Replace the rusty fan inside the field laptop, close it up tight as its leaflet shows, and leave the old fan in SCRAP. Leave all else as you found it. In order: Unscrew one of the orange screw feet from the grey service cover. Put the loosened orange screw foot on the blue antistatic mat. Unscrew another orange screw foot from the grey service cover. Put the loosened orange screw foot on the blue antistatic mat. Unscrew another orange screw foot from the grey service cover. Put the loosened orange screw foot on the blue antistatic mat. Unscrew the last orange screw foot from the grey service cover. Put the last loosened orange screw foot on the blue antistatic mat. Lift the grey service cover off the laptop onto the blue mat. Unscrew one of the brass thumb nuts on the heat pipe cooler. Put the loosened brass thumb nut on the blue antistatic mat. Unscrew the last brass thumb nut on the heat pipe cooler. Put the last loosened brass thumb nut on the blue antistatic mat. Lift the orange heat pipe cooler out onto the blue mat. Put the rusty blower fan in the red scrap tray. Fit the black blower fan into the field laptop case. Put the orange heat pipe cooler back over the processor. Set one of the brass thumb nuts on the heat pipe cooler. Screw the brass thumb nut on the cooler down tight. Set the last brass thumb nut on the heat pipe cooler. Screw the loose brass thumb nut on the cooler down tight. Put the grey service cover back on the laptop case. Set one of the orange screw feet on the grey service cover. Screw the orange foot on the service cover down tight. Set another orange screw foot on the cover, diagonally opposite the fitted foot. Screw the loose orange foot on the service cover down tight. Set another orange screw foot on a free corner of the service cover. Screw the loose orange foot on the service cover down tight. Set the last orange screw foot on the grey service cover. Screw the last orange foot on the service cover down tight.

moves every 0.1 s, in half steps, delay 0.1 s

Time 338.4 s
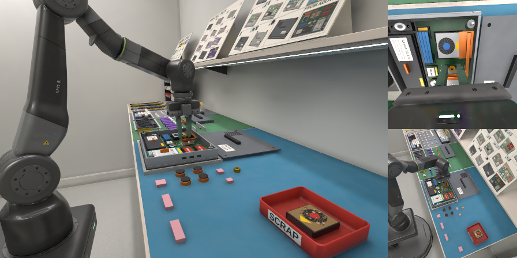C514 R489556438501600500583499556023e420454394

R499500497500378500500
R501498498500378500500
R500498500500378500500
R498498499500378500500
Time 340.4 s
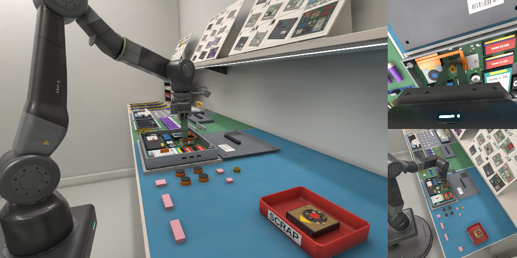C514 R489556438500600500535500406023e420454394

R499500497500474500500
R501500498500496500500
hold
R498498499500502500490
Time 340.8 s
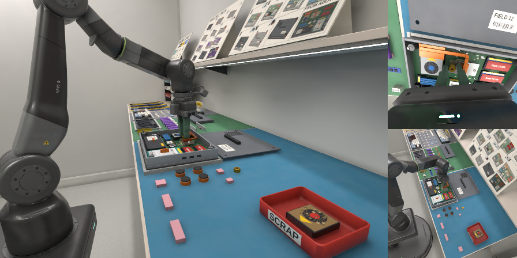C514 R489556438500600500554500416023e420454394

R498498499500506500500
R498498499500518500500
R499498497500558500500
R499500497500598500500
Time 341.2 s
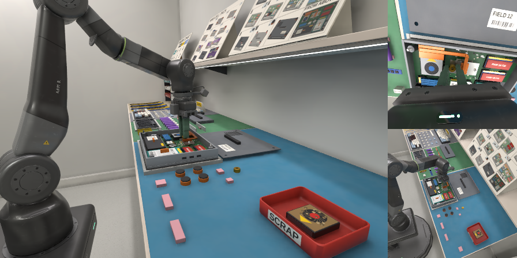C514 R489556438500600500544500410017e420454394

R498500499500618500500
R498500499500622500500
R498500499500622500500
R500500500500622500500
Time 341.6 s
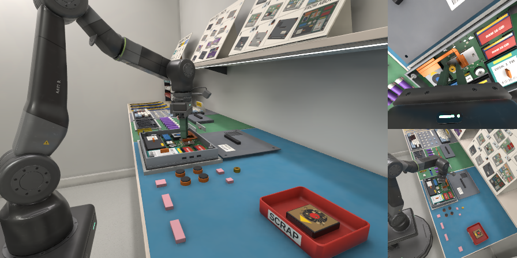C514 R489556438500600500462500408017e420454394

R500500500500622500500
R500500500500622500500
R500500500500622500500
R500500500501622498500
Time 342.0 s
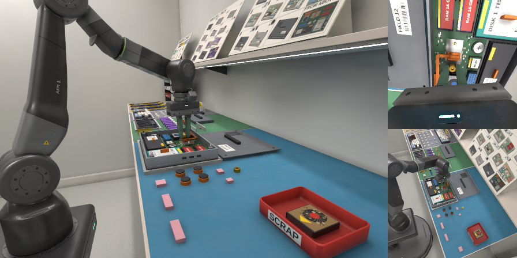C514 R489556438500600500404500472017e420454394

R500500500501622498500
R500500500500622500500
R500500500502622501500
R500500500502622501500
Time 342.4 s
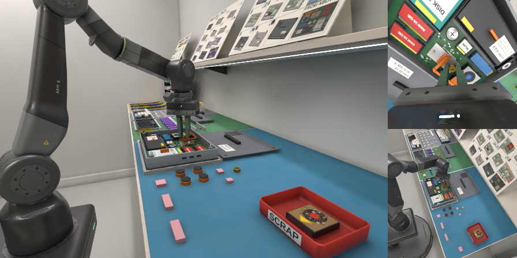C514 R489556438500600500418500558017e420454394

R500500500500622500500
R500500500500622500500
R500500500501622498500
R500500500501622498500
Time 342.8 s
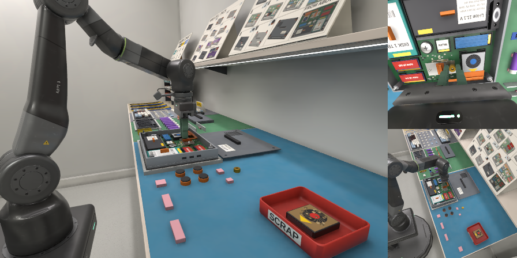C514 R489556438500600500494500600017e420454394

R501500498500622500500
R501500498502622501500
R501500498500622500500
R501500498500622500500
